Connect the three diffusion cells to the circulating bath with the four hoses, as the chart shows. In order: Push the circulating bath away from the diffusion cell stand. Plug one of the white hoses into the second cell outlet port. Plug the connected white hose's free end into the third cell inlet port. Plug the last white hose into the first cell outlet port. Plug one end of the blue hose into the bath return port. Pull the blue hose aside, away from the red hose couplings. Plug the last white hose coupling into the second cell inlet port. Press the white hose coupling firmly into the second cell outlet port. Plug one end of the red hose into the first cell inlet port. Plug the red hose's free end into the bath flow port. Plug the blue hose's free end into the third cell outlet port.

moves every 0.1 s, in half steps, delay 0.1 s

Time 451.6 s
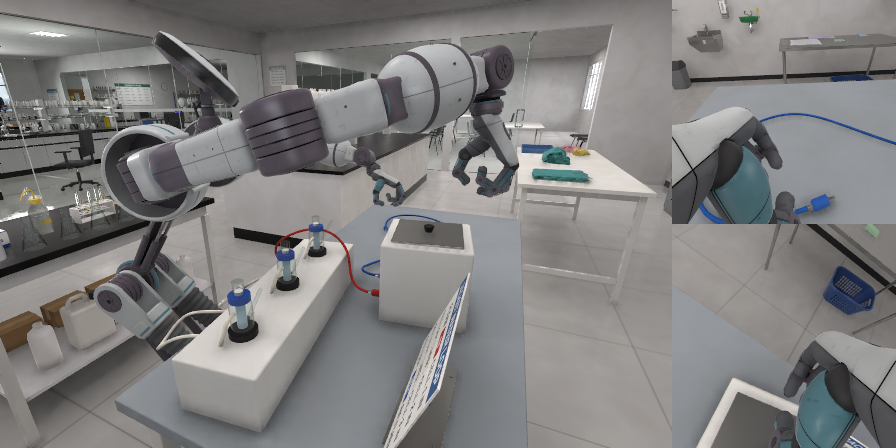C519 R577550447458588520580547462010t524537633i526579636m509554593e480512392 L553607605491588454402500520019t525469633i525414635m509446593e430542683

R500502500500500500500
R500500500
hold
R500500500 L500500500
hold
L503502499
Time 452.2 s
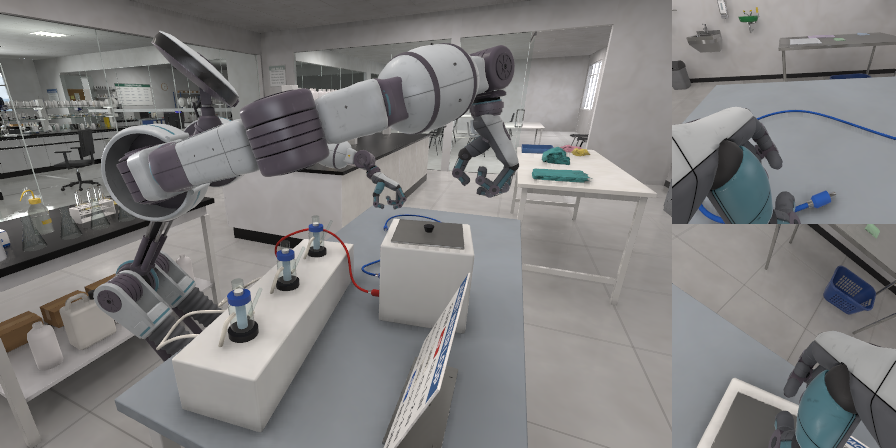C519 R578550447458588520580547462010t524537633i526579636m509554593e480512393 L553609605491588454402500519019t525469633i525414635m509446593e430543683

L503502497
hold
hold
hold
R519512484 L494512483500498500500t499497500i500503500
R541524467502500501500 L487524463500496500500t500496499i501504499m500500499
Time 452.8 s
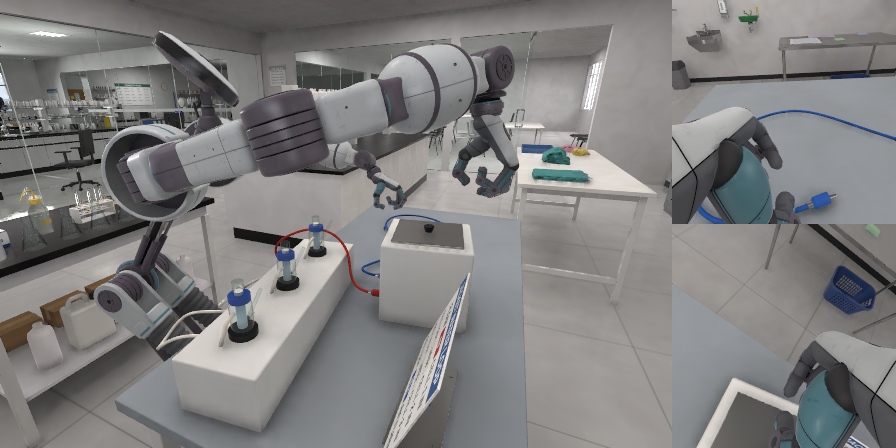C519 R578550446458588520580547462010t524536633i526579636m509554593e481512393 L554610605491588454402500519019t525469633i525414635m509446593e431543683

R557538454 L481538445500494500500t500499500i500501500m499500500
R561544449 L480544443499492502500t500499499i500502499m499500500e512502496
R555556453 L482546452499494502500t501494498i501507498m500500497e515502495
R543566463 L490540470500496500500t500499500i500501500m500500501e512504496
R523580479 L494536487t500497499i500503499m501500499e510502497
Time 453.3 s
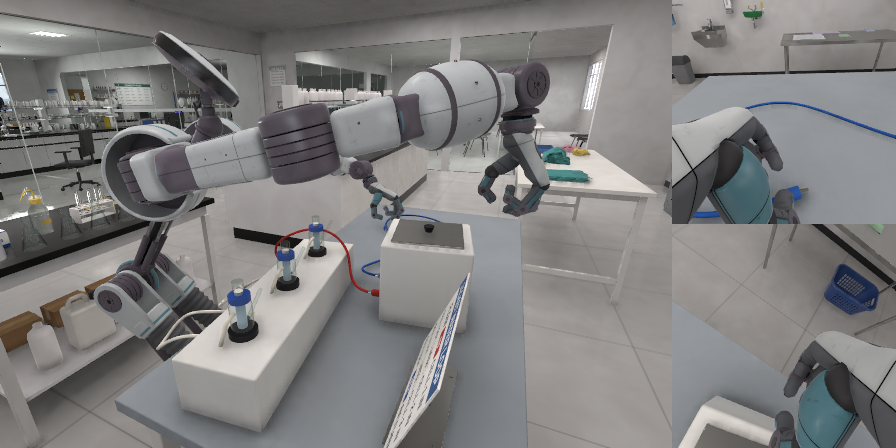C519 R591561435457588521579548462010t524536633i526579636m509554593e486519399 L549620592493588453401500514010t525464632i526420634m508446591e434544682

R507590494 L497526497t499503502i499496502m500500502e505506498
R498594499 L500514500e503504499
R496592500
R496594500 Lt500501500
R496594500
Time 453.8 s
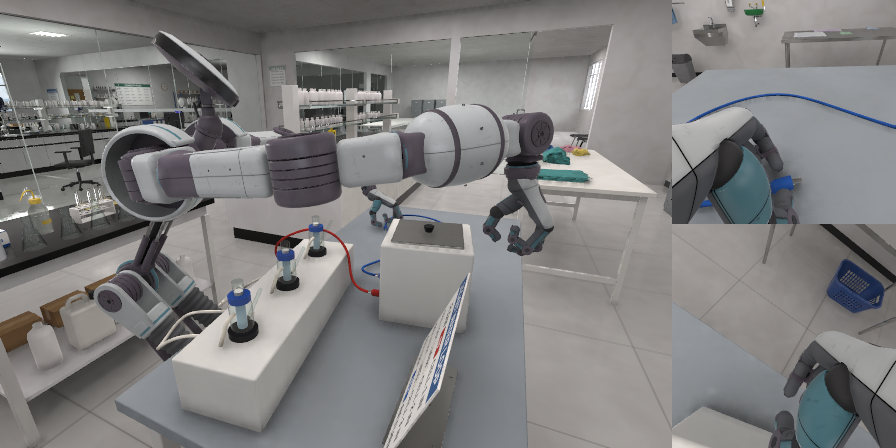C519 R593582433457588520580547462010t524536633i526579636m509554593e486527396 L549624591493588453401500514014t524466633i526417636m508446593e435545682

R497594501
R497592503e500534496
R497590503
R497580501
R494568500
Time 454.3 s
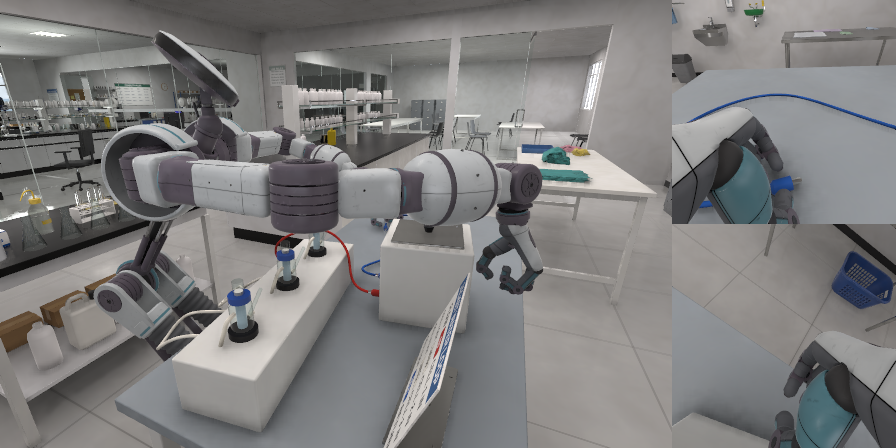C519 R592606433457588520580547462010t524536633i526579636m509554593e486537395 L549624591493588453401500514014t524466633i525417636m508446593e435545682

R493546502
R490526505
R485514505
R481506505
R476502508
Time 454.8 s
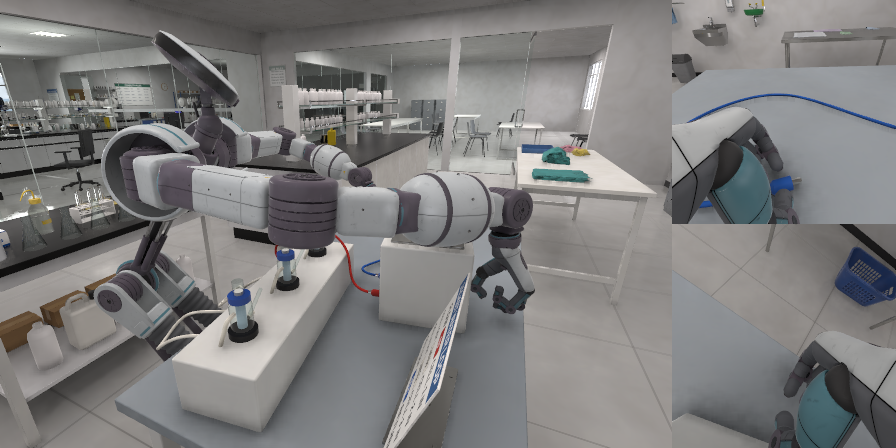C519 R589618434457588520580547462010t524536633i526579636m509554593e484543392 L549624591493588453401500514014t524466633i525417636m508446593e435545682

R472500511
R465504512500500500500
R458506514t499491503
R453508516t498486505
R452510518t496480507
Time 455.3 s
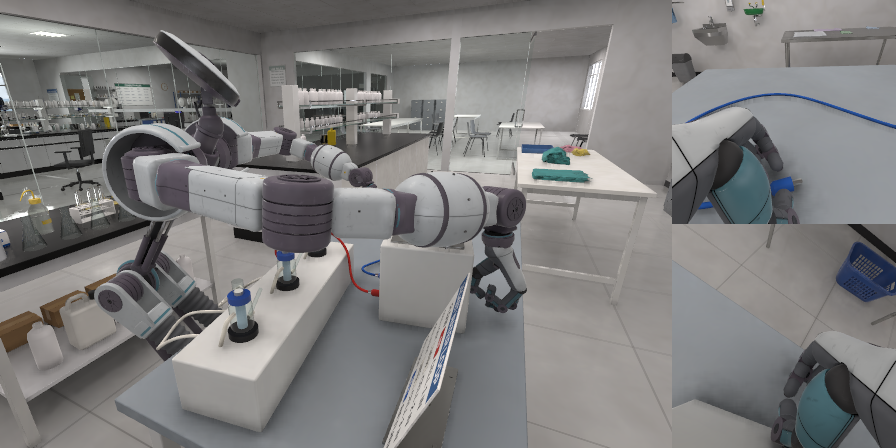C519 R585617435456587522578549462000t527552627i526579636m509554593e482542389 L549625591493588453401499514014t524466633i525417636m508446593e435545682

R453510520t495474509
R453512520t495470511
Rt494464511
R479512511t494462510
R503508503t495462509
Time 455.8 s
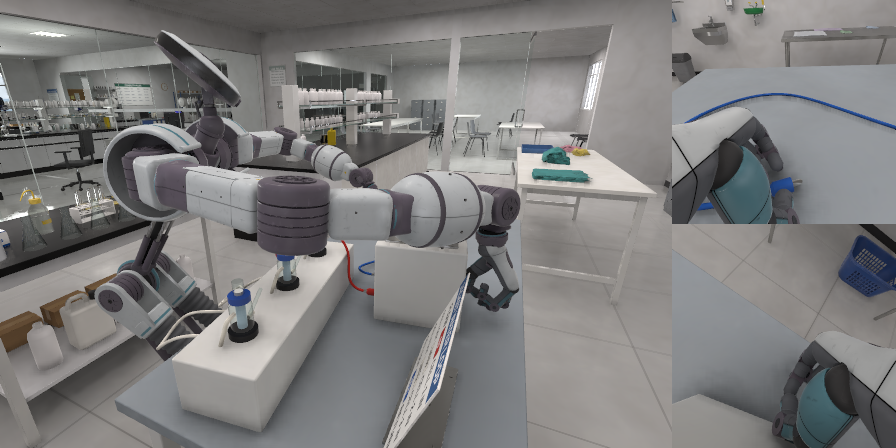C519 R582617436454586523577551462000t527552628i526579636m509554593e481542388 L550625591493588454401499514014t524466633i525417636m508446593e435545682

R515502500t496465508
R518494498t497473505
R509494499t498478503
Rt499487501
Rt500493500
